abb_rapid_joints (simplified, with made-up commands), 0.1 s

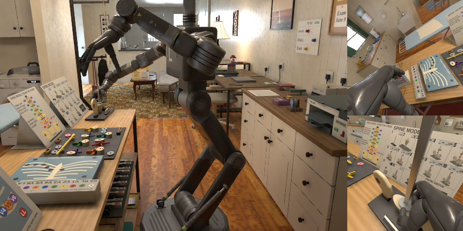R joints 33 67 -53 35 143 -58 -52, 382 -604 847, 2 48 -88, 100 -4 0, 15, tips 19 26 106, 17 67 108, 6 45 63, -10 43 56, -22 42 51. L joints 72 69 -45 112 72 -91 35, 422 352 1180, -1 2 -100, -100 0 1, 96, tips 15 12 123, 21 -106 124, 4 -106 125, -13 -107 122, -28 -104 102. Torso joints 366. Base. Camera 503 1370 1297, -30 -91 -27, -95 32 -2
T_ROB_R: MoveAbsJ [33.0,66.9,-52.7,35.5,143.0,-58.2,-52.5], v10, fine, tool0;
T_ROB_R: g_MoveTo 14.7;
T_ROB_R: Set_thumb [18.6,26.1,106.3];
T_ROB_R: Set_index [17.3,66.8,107.6];
T_ROB_R: Set_middle [6.3,44.8,62.8];
T_ROB_R: Set_ring [-9.8,43.3,56.0];
T_ROB_R: Set_little [-22.0,42.1,50.9];
T_ROB_L: MoveAbsJ [72.2,69.4,-45.2,112.2,71.6,-90.7,35.3], v10, fine, tool0;
T_ROB_L: g_MoveTo 96.0;
T_ROB_L: Set_thumb [15.1,12.0,123.1];
T_ROB_L: Set_index [21.1,-105.7,124.2];
T_ROB_L: Set_middle [4.0,-106.2,125.3];
T_ROB_L: Set_ring [-12.5,-106.9,121.6];
T_ROB_L: Set_little [-28.1,-104.4,102.2];
Set_torso [366.3];
Set_base [0.0,0.0,0.0];

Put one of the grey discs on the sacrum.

T_ROB_R: MoveAbsJ [33.0,66.8,-52.7,35.3,143.0,-58.3,-52.6], v20, fine, tool0;
T_ROB_R: g_MoveTo 16.2;
T_ROB_R: Set_thumb [18.6,24.6,106.3];
T_ROB_R: Set_index [17.3,68.3,107.7];
T_ROB_R: Set_middle [6.3,44.7,62.9];
T_ROB_R: Set_ring [-9.8,43.4,55.7];
T_ROB_R: Set_little [-21.6,42.2,50.9];
Set_base [0.1,0.0,0.0];
